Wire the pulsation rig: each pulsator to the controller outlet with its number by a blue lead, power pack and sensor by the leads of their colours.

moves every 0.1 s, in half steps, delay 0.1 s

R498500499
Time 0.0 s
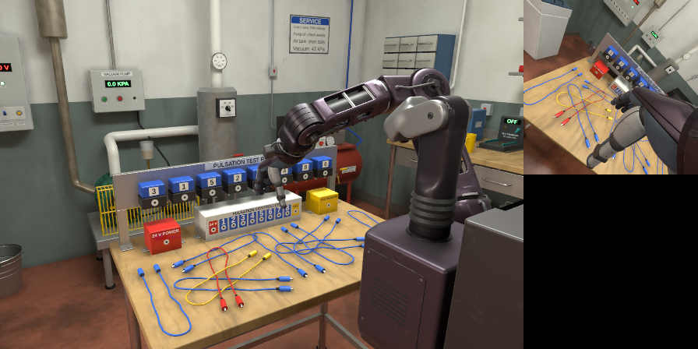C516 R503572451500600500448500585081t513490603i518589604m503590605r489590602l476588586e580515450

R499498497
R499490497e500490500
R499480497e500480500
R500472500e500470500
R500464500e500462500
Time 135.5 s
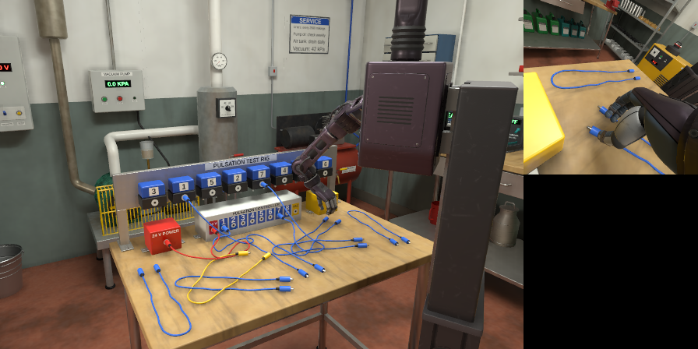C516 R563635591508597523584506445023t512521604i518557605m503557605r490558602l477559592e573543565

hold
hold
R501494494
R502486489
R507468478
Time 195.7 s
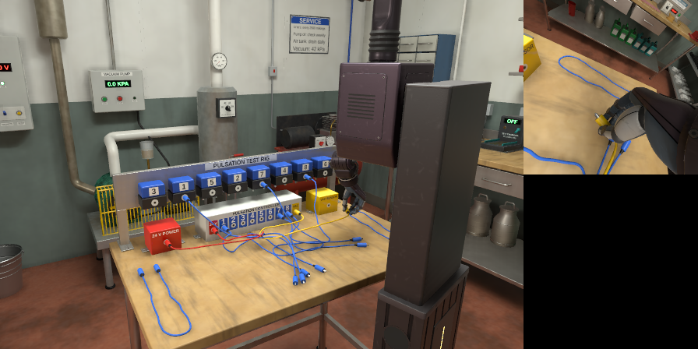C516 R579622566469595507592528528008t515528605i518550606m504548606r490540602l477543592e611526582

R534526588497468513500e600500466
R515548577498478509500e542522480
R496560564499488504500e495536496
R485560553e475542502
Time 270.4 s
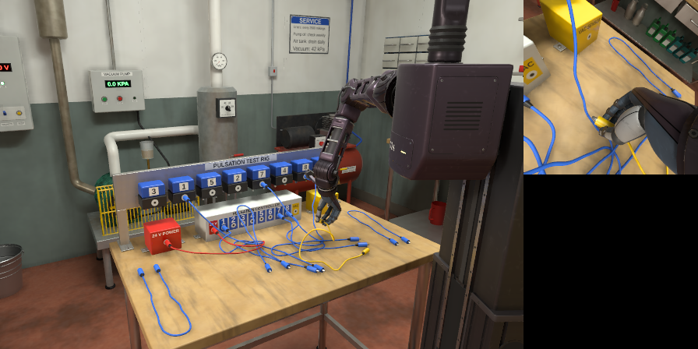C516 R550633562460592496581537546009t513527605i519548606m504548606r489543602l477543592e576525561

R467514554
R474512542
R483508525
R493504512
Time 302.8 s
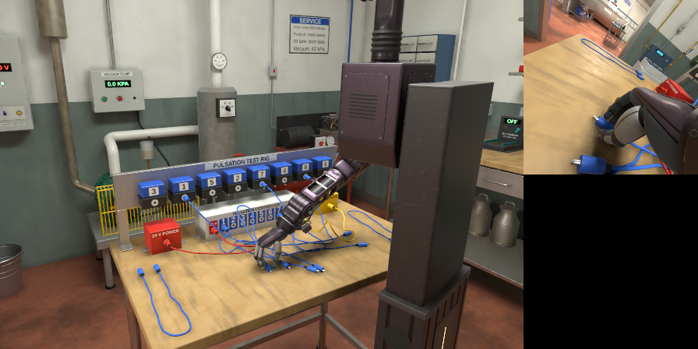C516 R504644503496599485403492476014t513524605i518552605m503550606r489550602l477552591e577576553

Rt500501499i500495500m500499499r500495500l500496500
Rt500501499i500495500r500495500l500496500
Rt500505499i499500500m501497499r500496500l500495500
Rt500512498i499498499m501495499
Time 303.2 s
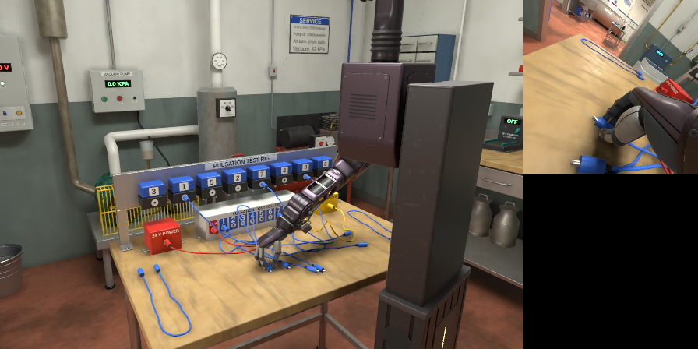C516 R504644503496599485403492476011t513524605i518548606m503548605r489543602l477546592e577576553

Rt501518495i499494497m501494498
Rt502521493i500491496m500493497
Rt501520493i500490496r501497499l500499500
R500500500
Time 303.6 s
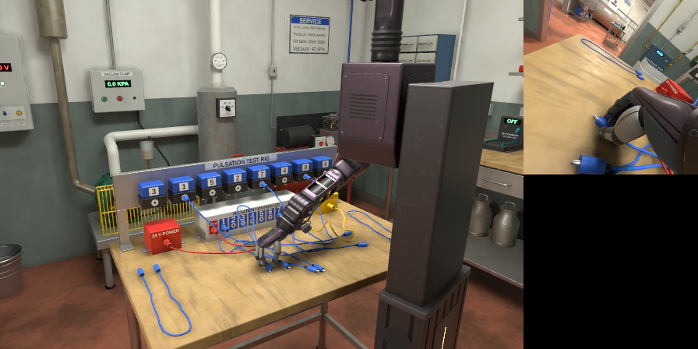C516 R504644503496599485403492476009t513527605i518549605m503547606r489543602l477544591e577576553

R500494500t501520493
R499480504501502498500e508498506
R497462510501506496500e507492513
R497444523501514493500e505480525
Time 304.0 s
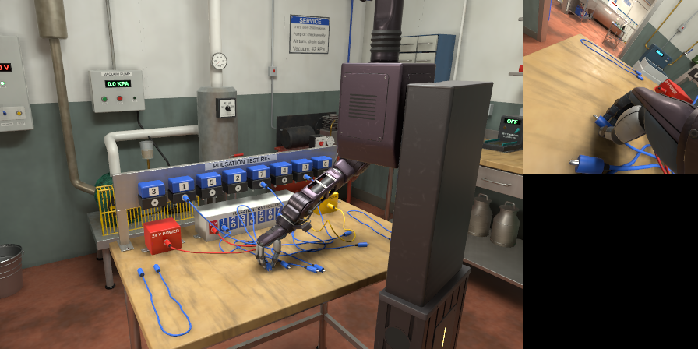C516 R504642504496599485403493477008t514527605i518549605m503547606r490542602l477543591e578576555

R495432537502520491500
R493434543502522488500
R494444542502522488500
R496462527502516491500
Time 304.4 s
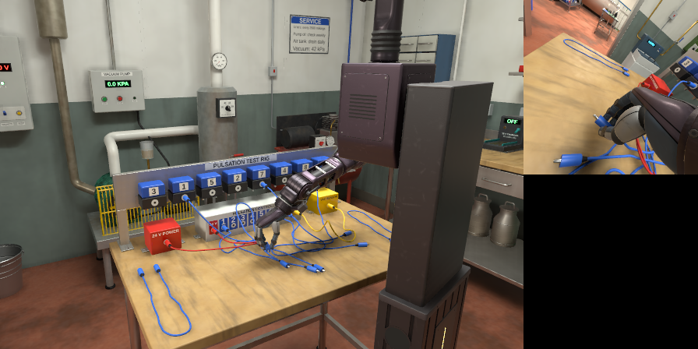C516 R503628512501599486400500491008t514527605i518549605m503547606r490542602l477543591e578570561

R497480513501508496500
R497492503
hold
hold
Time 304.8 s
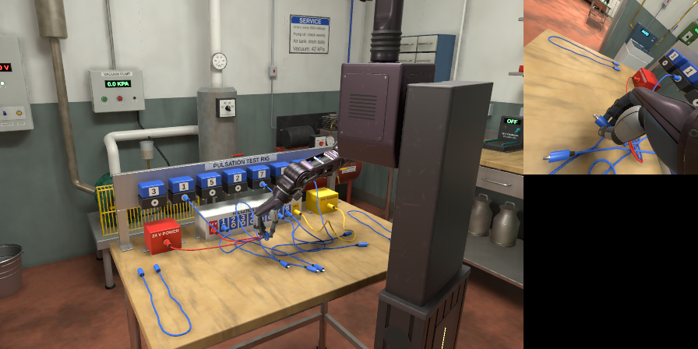C516 R503624515503599486400503496008t514527605i518549605m503547606r490542602l477543591e578568562

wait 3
R498502499
hold
hold
R500500497
hold
B497501503
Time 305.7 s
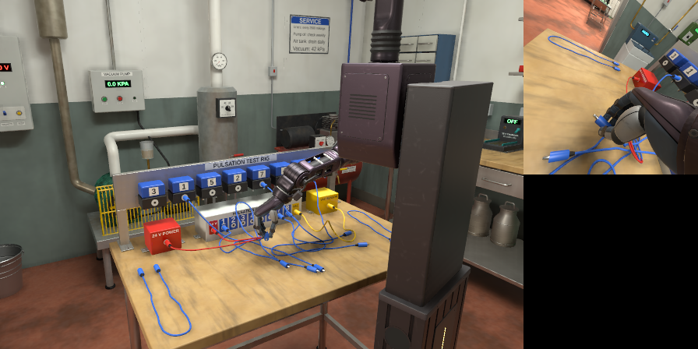C516 R503625515503599486400503496008t514527605i518549605m503547606r490542602l477543591e578568562

B487505512
B472511525
B458515538
B449518546
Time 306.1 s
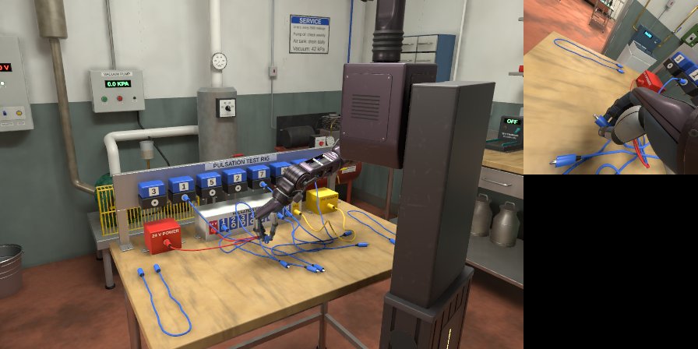C516 R503625505504599486400503491008t514527605i518549605m503547606r490542602l477543591e576569552

B445520551
B445520550
B449518547
B459514538
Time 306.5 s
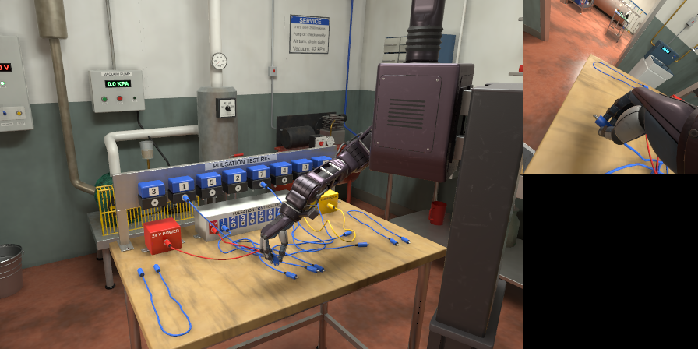C516 R509625470506599488403503477008t514527605i518549605m503547606r490542602l477543591e574568529

B471510528
B486505514
hold
hold
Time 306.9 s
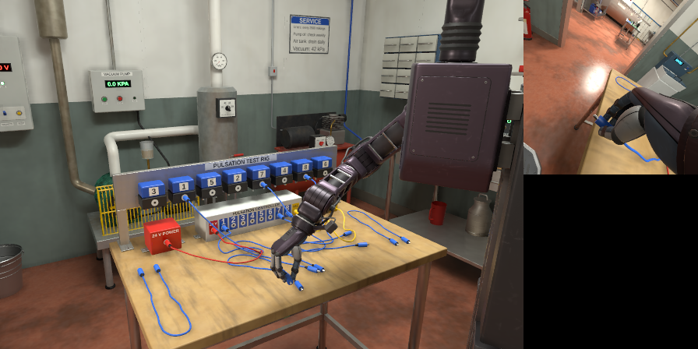C516 R515624455506599488405503470008t514527605i518549605m503547606r490542602l477543591e574568521

R495504506499502498500 B500500500
R495504506502504499500
R484510522502510496500
R470518541501518494500
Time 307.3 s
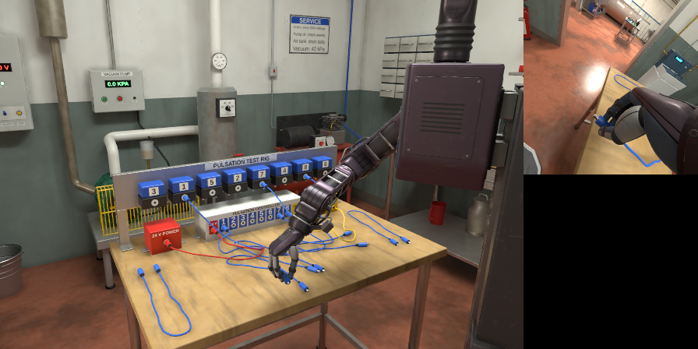C516 R513626458507599488404504472008t514527605i518549605m503547606r490542602l477543591e573568522

R452528564501526492500
R442534574503530490500
R439530566501532492500
R441522545500534493500
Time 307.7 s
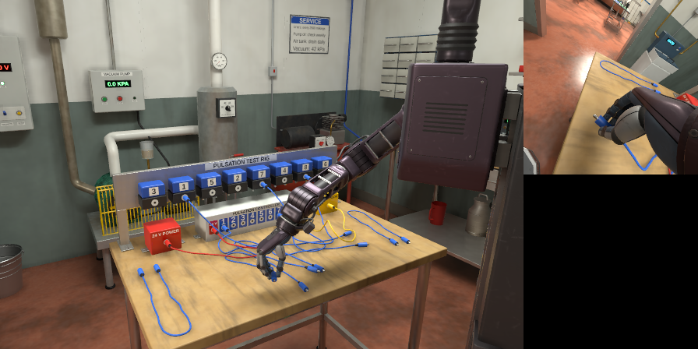C516 R503632472511599487401510491008t514527605i518549605m503547606r490542602l477543591e570567520

R443512514501532494500
R446502487500532497500
R447494467502530499500
R449492456500530500500
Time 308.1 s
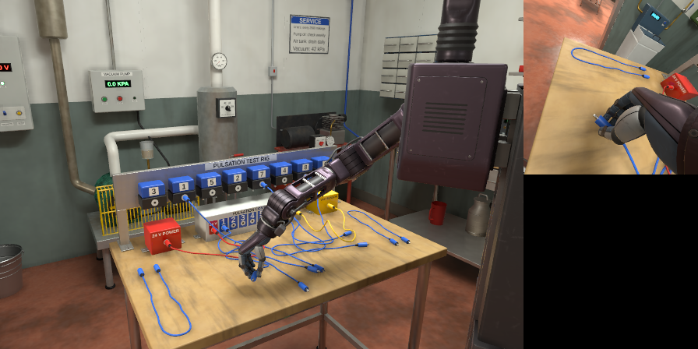C516 R491634473512598484402514515008t514527605i518549605m503547606r490542602l477543591e562569512

R448490451501530502500
R451490452501528502500
R451488452500528500500e445482441
R453490455500528500500e440468444
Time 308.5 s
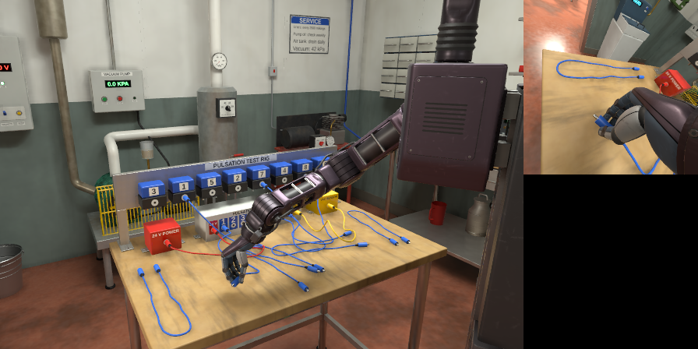C516 R480632464508598481407514535008t514527605i518549605m503547606r490542602l477543591e552568499

R459490463503524500500e448468449
R469492471503518500500e464476457
R482494481501510502500e479486471
R490496490500506500500
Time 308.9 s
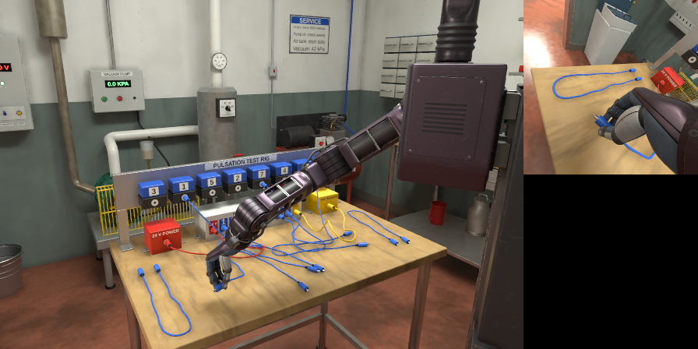C516 R471630456505598481414514550008t514527605i518549605m503547606r490542602l477543591e544563489

hold
hold
hold
hold
hold
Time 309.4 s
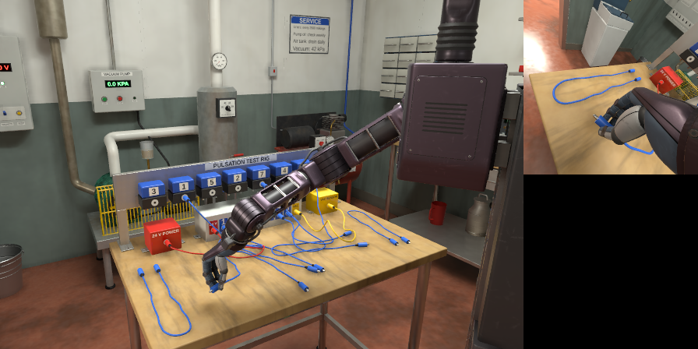C516 R471630456505598481415514551008t514527605i518549605m503547606r490542602l477543591e543563488

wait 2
R507498503500504500500
R511496509500510500500
R523496525499522498500e507496530
R537494545496536498500e506486550
R552492566495552496500e511478566
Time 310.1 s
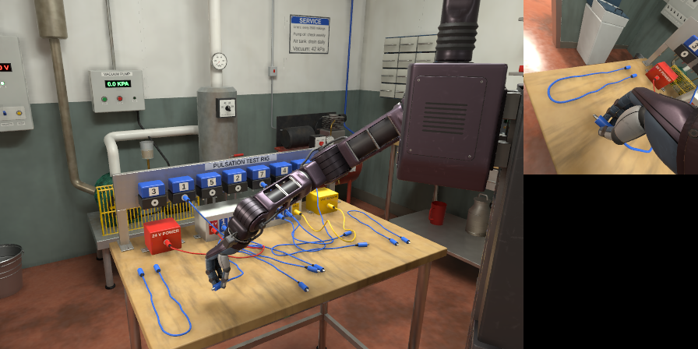C516 R474630460503598480421515560008t514527605i518549605m503547606r490542602l477543591e545562495

R564490579495566496500e514472571
R572488586494574495500e515466573
R575488587492574496500e520464572
R575490587492574496500e522460568
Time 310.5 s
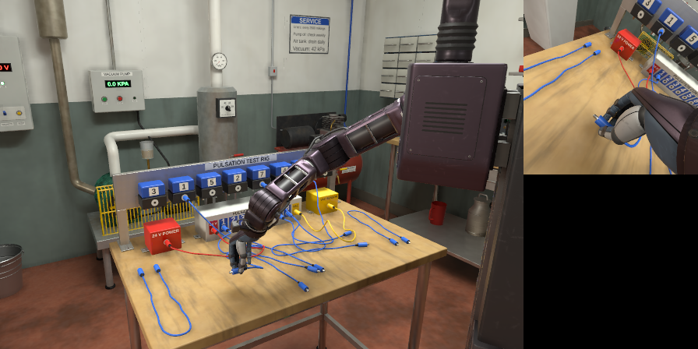C516 R487627476495597476458520589008t514527605i518549605m503547606r490542602l477543591e548555510

R572490586493572497500e523458562
R560490570496560498500e519462550
R546492553496548498500e518472539
R529494533496530498500e510480525
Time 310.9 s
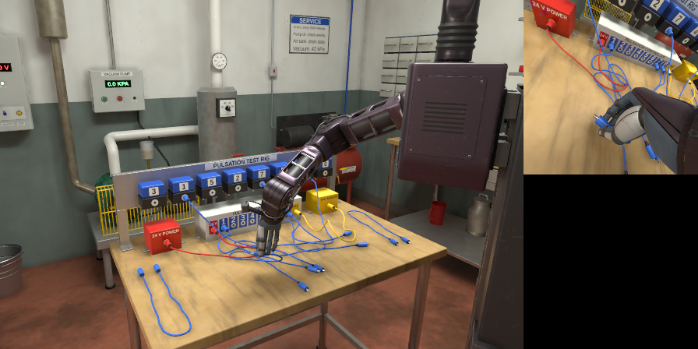C516 R501626493484596476503525597008t514527605i518549605m503547606r490542602l477543591e553548521

R514496517499516498500e504484512
R507498503
hold
R500500497500500500500
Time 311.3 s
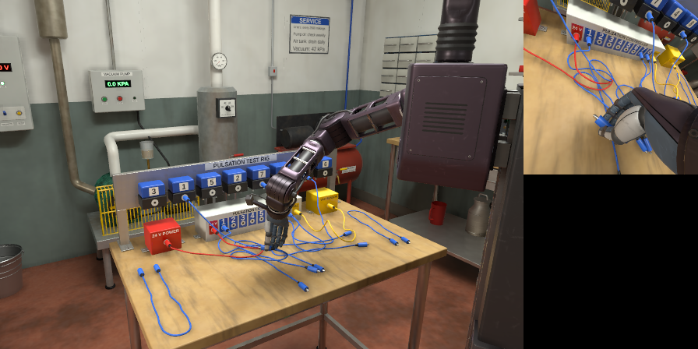C516 R504625497482596477514526596008t514527605i518549605m503547606r490542602l477543591e553546523

hold
B500500502
B507498511
B519495527
B531492544
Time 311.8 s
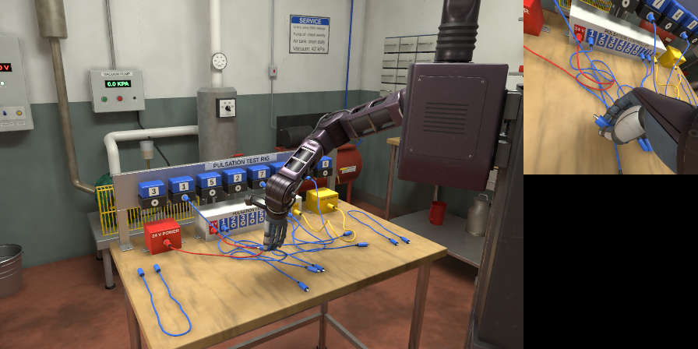C516 R500624495482596476510526596008t514527605i518549605m503547606r490542602l477543591e548546524

B540490557
B544489563
B542490560
B534492548
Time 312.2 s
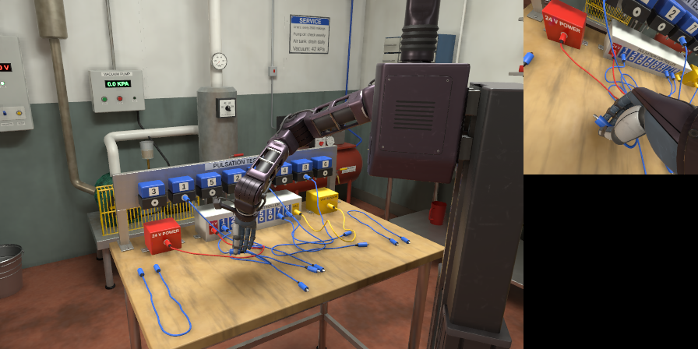C516 R475626490487595473494526596008t514527605i518549605m503547606r490542602l477543591e519546526

B522495532
hold
hold
hold
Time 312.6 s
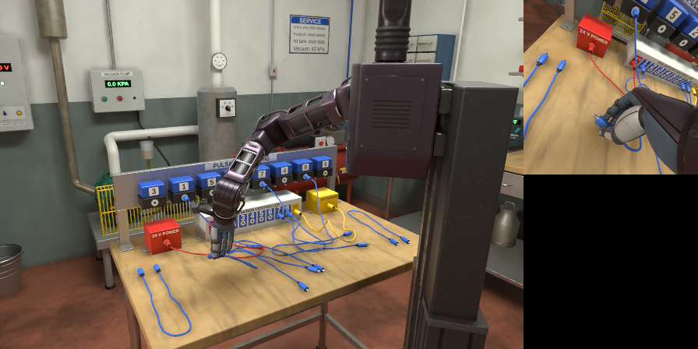C516 R468625487489596473488526596008t514527605i518549605m503547606r490542602l477543591e509546525

hold
hold
hold
hold
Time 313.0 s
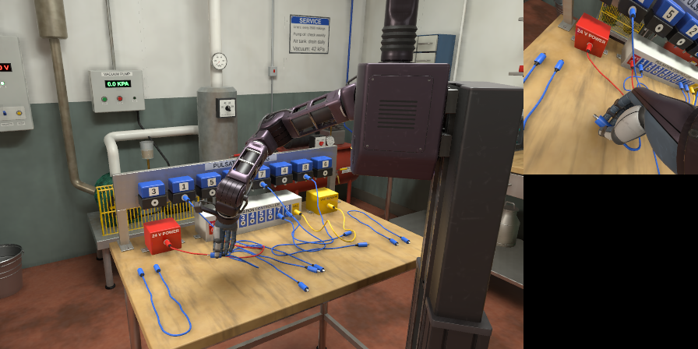C516 R468625487489596473488526596008t514527605i518549605m503547606r490542602l477543591e510546525

hold
hold
R503500503500504500500
R507502512500510500500e500490506
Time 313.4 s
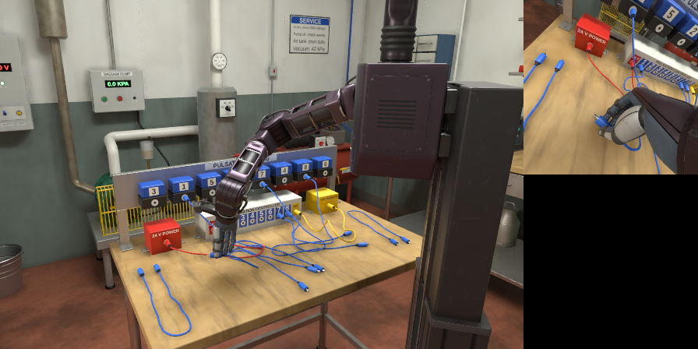C516 R468625487488596473489526596008t514527605i518549605m503547606r490542602l477543591e510546525

R516506530498522501500e502482516
R527510550496536501500e505474526
R540514573494554500500e511472536
R546516589494566500500e518472542
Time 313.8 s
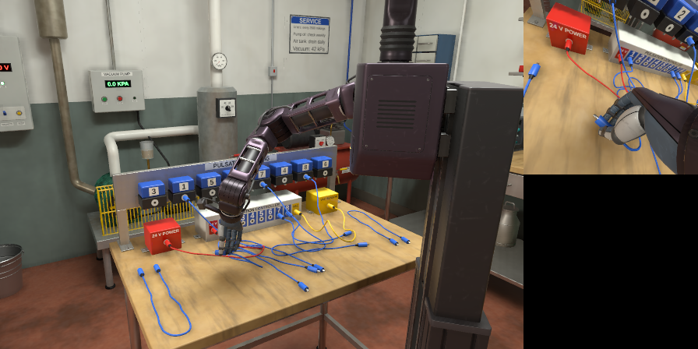C516 R474628500479594475520529594008t514527605i518549605m503547606r490542602l477543591e511541530

R549520597494574502500e534486551
R551520603493576505500
R551520601493574505500
R547520596495570504500
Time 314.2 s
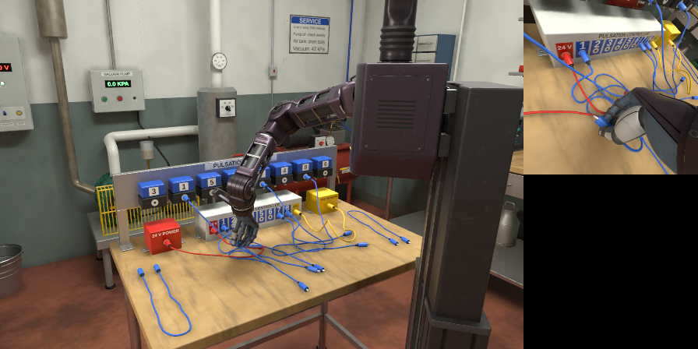C516 R483632520466593484560535572008t514527605i518549605m503547606r490542602l477543591e521541542

R535518587497560503500
R522514575499544503500
R508508555501528502500
R499506537501514502500
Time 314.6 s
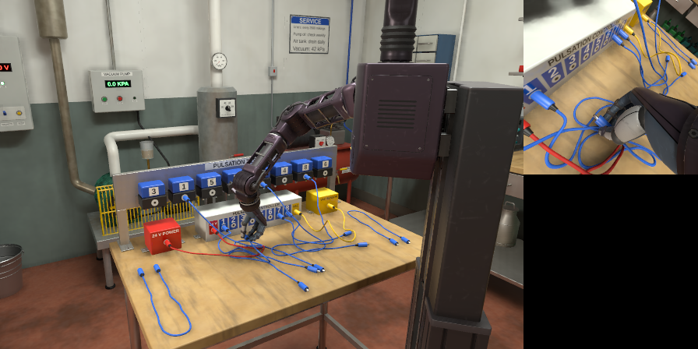C516 R488635536461592495580537547008t514527605i518549605m503547606r490542602l477543591e529542548

R495502521
R497500510500502500500
hold
R499500498
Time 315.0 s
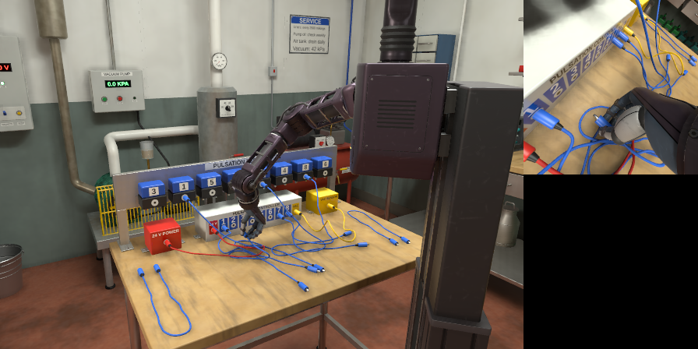C516 R487636540460592496581537545008t514527605i518549605m503547606r490542602l477543591e530542549

hold
hold
R501498497
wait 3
R497498503500498500500
R493498511501494502500
R486500526503490501500
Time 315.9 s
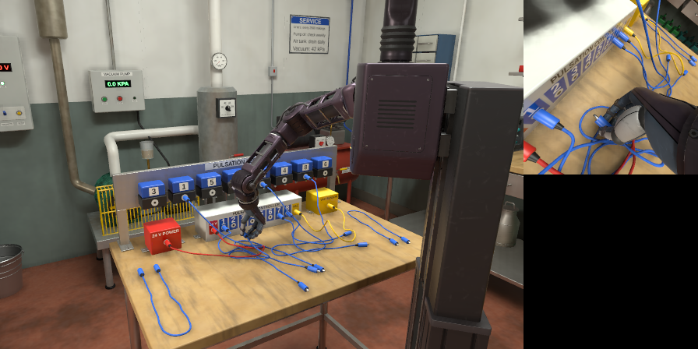C516 R486636540460592495581537546008t514527605i518549605m503547606r490542602l477543591e530542549

R482500539503488501500
R478500543503486501500
R478498543503486503500
R479498536503488503500
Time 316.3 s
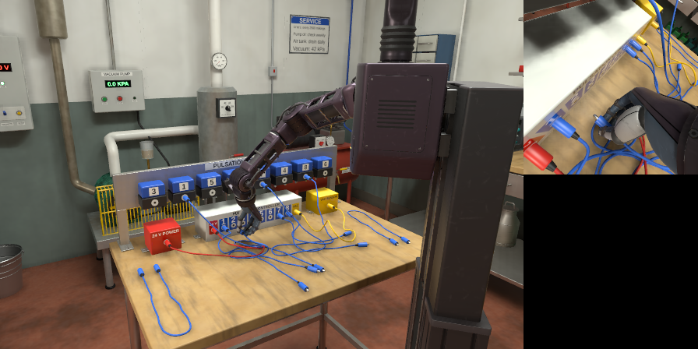C516 R482636549460591493576537554008t514527605i518549605m503547606r490542602l477543591e529542549

R485500529503492501500
R488500519
R492498514
R496498508
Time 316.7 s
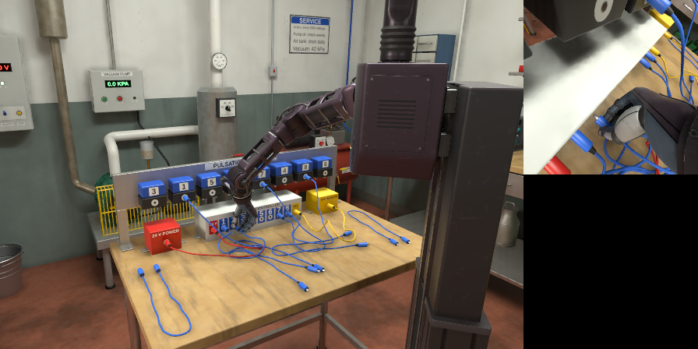C516 R479636554460591492573537558008t514527605i518549605m503547606r490541602l477543591e529543548

R498498505
hold
hold
Rt501524490i499488495m501492496r500498499
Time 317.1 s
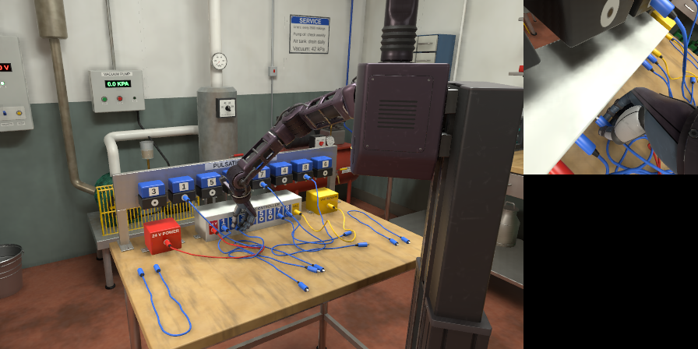C516 R479636555460591492573537558008t514527605i518549605m503547606r490541602l477543591e528543548

R498500505t503535482i498482492m501488495r500496498
Rt504538478i498479490m501487494
R496498506t504539478l500499500
R490496508t505540477i493480491m502487493r501495498l500498500
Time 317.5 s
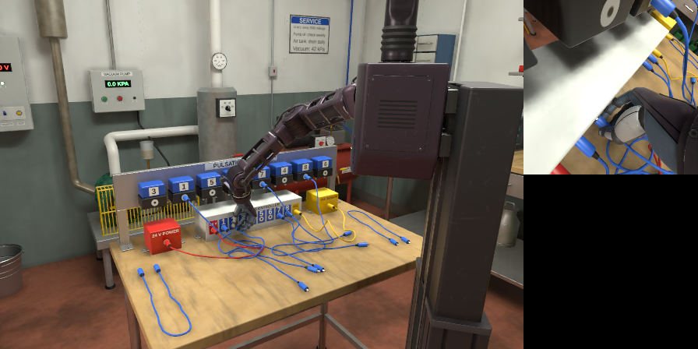C516 R479636556460591492573537558007t513527605i520548605m501546606r489541602l477543592e528543547

R491498510i496479490
R490500512
R490500514t505540477i498477489m504486493
R489500517
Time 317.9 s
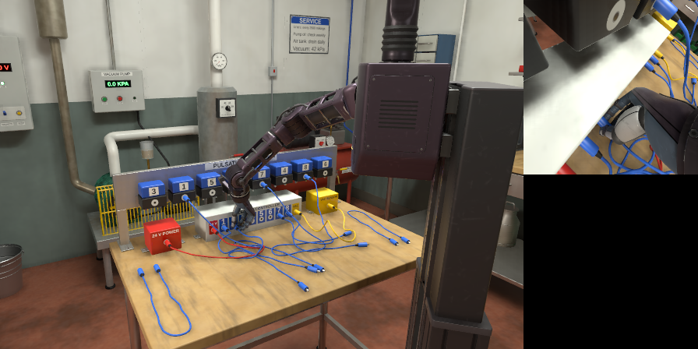C516 R478636556460591492573537558007t513528605i517549606m501546606r489540602l477541591e528543547

R489500515
R490500512
R492500514
R492502514
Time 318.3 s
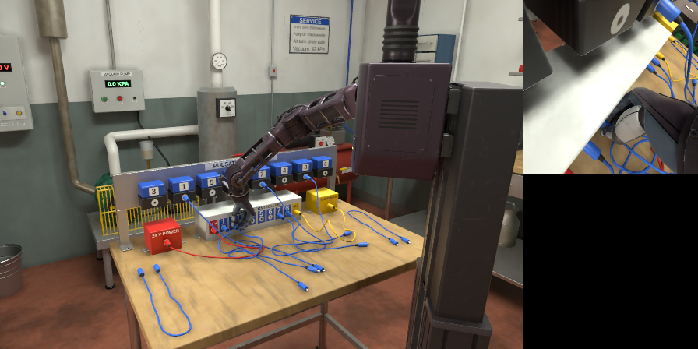C516 R478636557460591491573537558007t511528605i517549606m503547606r489541602l477541591e528544547

R492502514
R496502508
R500500500
R504500492
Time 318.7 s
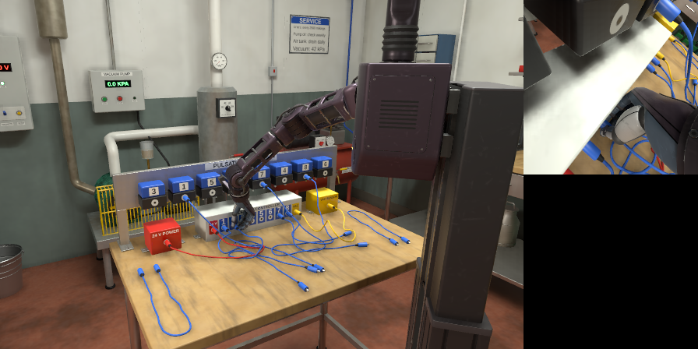C516 R478636557459591492572537558007t512528605i517549606m503547606r489541602l477541591e528543547

R506500487
R507498489
hold
hold
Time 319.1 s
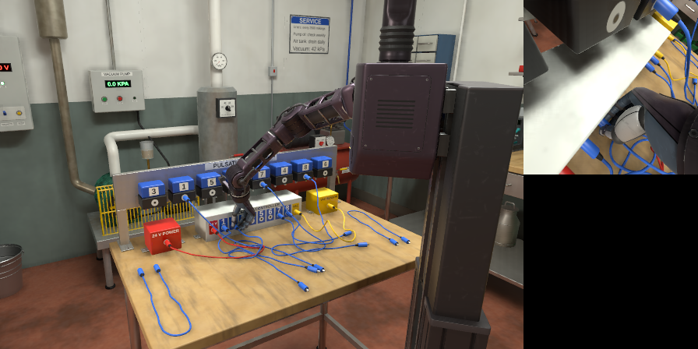C516 R478636557459591492573537558007t514528605i518549606m503547606r489541602l477541591e528543548

R505500492
R503498497500500500500
hold
hold
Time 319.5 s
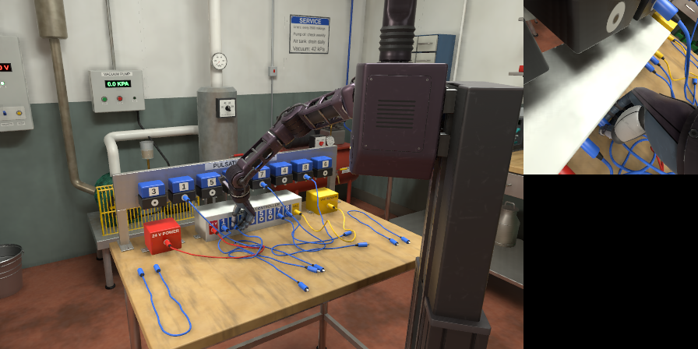C516 R478636556459591492572537558007t514528605i518549606m503547607r489541602l477541591e528543548

R503498497
R501498497
hold
hold
hold
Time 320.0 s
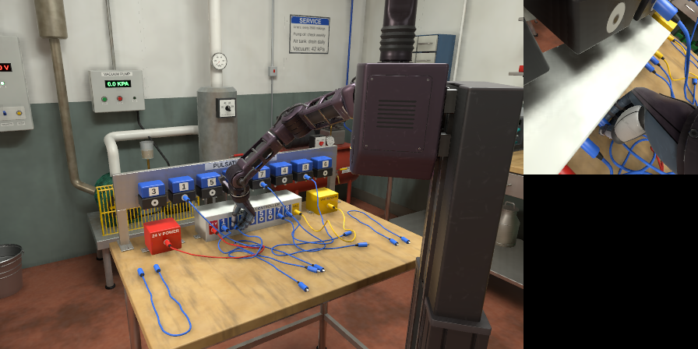C516 R478636556459591492572537558007t514528605i518549606m503547607r489541602l477541591e528543548

Rt505540478i499476489r501495498l499499500
Rt504535482i499480491m501488494r501498498l499501501
Rt501517493i500492496m501499497r500504499l497508501
Rt499497499i501506499m500511500r499517501l499516501
Rt499491500i500510500r499517501l500517500
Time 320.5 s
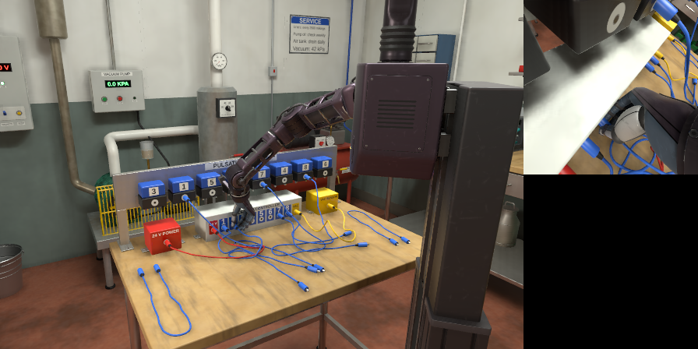C516 R478636556459591492572537558010t513528604i518552606m503550606r489546602l475549593e528543548

Rt499489500i500509499m500511499r500513500l501511499
Rm500505499r501506499l501506499
Rt500497500i500502500l501503499
hold
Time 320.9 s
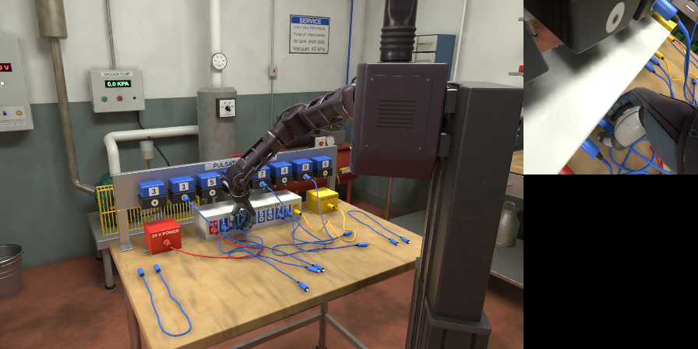C516 R478636556459591492573537558029t513518604i518561605m503560605r490560602l477561592e528543548

R503498497i500499500
R508496493i500499500
R514488486
R519476482
R529466468
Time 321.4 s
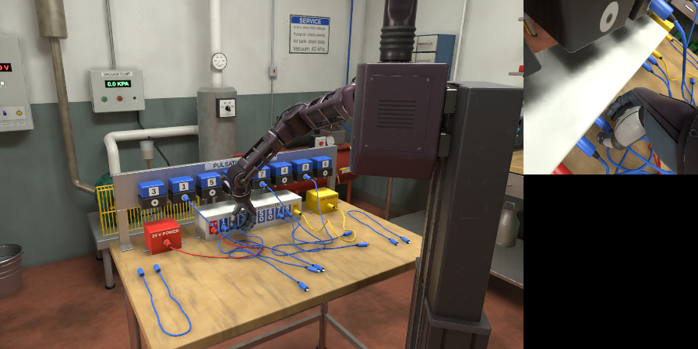C516 R480634555459591492573537558029t513519604i518560605m503560605r490560602l477562591e530541550

R540458448
R552458434499502498500
R563460423501504497500
R578470430504506494500
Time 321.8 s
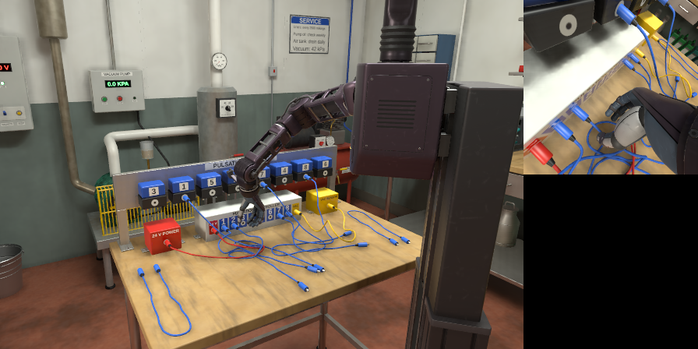C516 R489626544460591493573537557029t513519604i518560605m503560605r490560602l477562591e536535555

R594480450507510489500e515484511
R605494473509514484500e512484510
R612504492509516479500e521496511
R608508502509516479500
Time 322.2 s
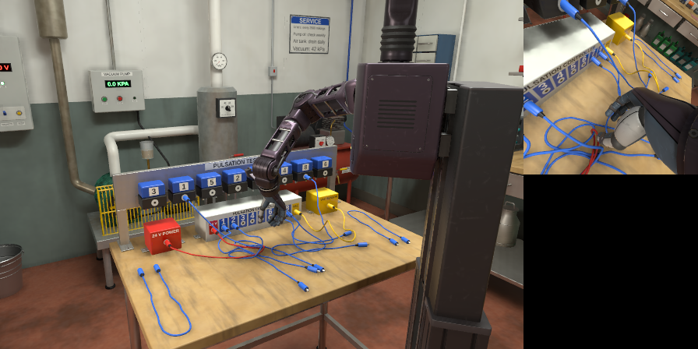C516 R509623536467594501580528553029t513519604i518560605m503560605r490560602l477562591e540533558

R589508505508514482500
R561506503506510487500e508498504
R534504500504506492500e496492500
R512500498e496490501
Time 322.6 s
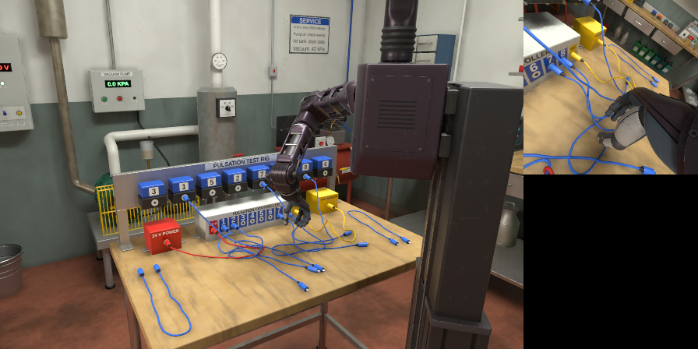C516 R526624537477597508587516547029t513519604i518560605m503560605r490560602l477562591e543533559

hold
hold
hold
R499500498
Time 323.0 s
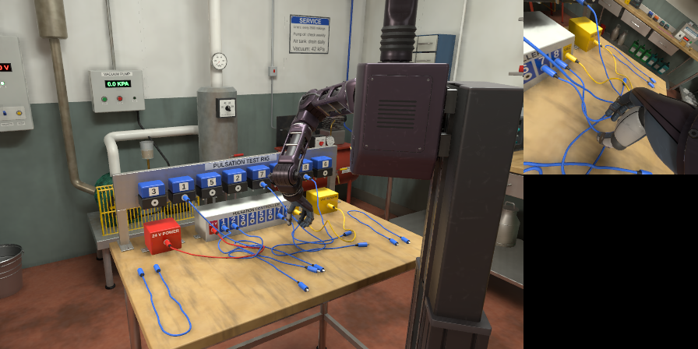C516 R527624537478597509587515546029t513519604i518560605m503560605r490560602l477562591e542533559

hold
B503504502
B508511504
B514519507
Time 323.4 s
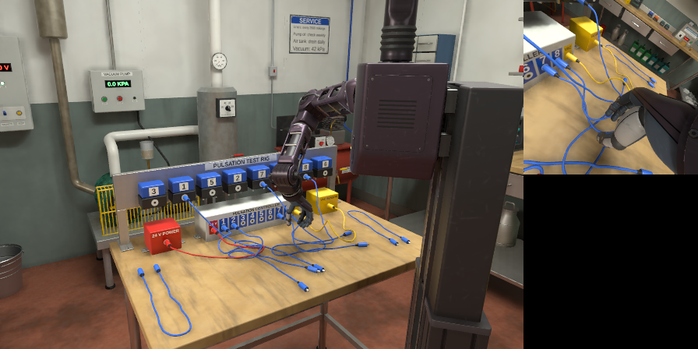C516 R525625536478597508587516547029t513519604i518560605m503560605r490560602l477562591e540533557

B519526510
B523532513
B527539515
B531544517
